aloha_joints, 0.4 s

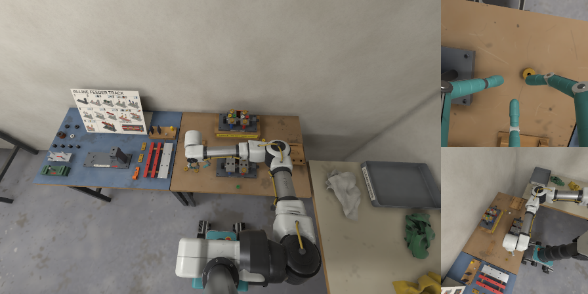R joints 73 6 -97 98 72 -85 25, 462 142 102, -1 -1 -100, 36 93 -1, 37, tips 0 -25 199, 22 13 199, -21 12 200. Torso joints 487. Base. Camera 41 -2 1172, 45 3 -89, 5 -100 0
[1.273, 0.107, -1.685, 1.711, 1.263, -1.484, 0.430, 0.21, 0.000, -0.025, 0.199, 0.022, 0.013, 0.199, -0.021, 0.012, 0.200, 0.487, 0.000, 0.000, 0.000]

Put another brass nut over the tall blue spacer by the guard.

[1.233, -0.170, -1.807, 1.336, 1.277, -1.335, -0.376, 0.21, 0.000, -0.025, 0.199, 0.022, 0.013, 0.200, -0.022, 0.012, 0.200, 0.487, 0.000, 0.000, 0.000]
